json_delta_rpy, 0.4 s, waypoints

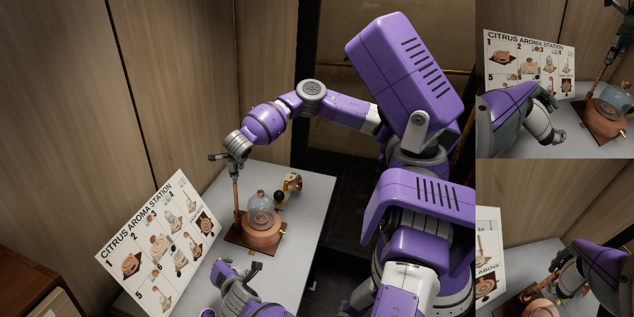R 526 -55 1117, 0 -1 -100, 49 -87 1, 18, tips 15 30 124, 24 62 124, 5 63 125, -10 41 59. L 397 217 1013, -7 -71 -70, -100 9 0, 44, tips 15 -17 124, 24 -76 125, 6 -76 125, -10 -40 66. Base. Camera 139 681 1749, 37 -74 -55, -91 -41 -5

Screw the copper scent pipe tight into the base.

{"right": {"position": {"x": -0.6, "y": 0.0, "z": -0.3}, "rotation": {"roll": 0.3, "pitch": 0.4, "yaw": 51.1}, "grip": 0.21, "thumb": {"thumb_x": 0.0, "thumb_y": -0.4, "thumb_z": 0.6}, "index": {"index_x": -0.4, "index_y": 1.8, "index_z": 0.4}, "middle": {"middle_x": 0.0, "middle_y": 0.4, "middle_z": 0.0}, "ring": {"ring_x": 0.0, "ring_y": -1.3, "ring_z": 6.5}}, "left": {"position": {"x": 0.1, "y": -0.2, "z": -0.4}, "rotation": {"roll": 0.1, "pitch": 0.0, "yaw": 0.0}, "thumb": {"thumb_x": 0.1, "thumb_y": -0.4, "thumb_z": 0.0}, "index": {"index_x": 0.0, "index_y": 0.2, "index_z": 0.0}, "middle": {"middle_x": 0.0, "middle_y": 0.5, "middle_z": 0.0}, "ring": {"ring_x": 0.0, "ring_y": -0.2, "ring_z": -0.6}}, "base": {"forward": -0.2, "left": 0.0, "turn_left": 0.0}}
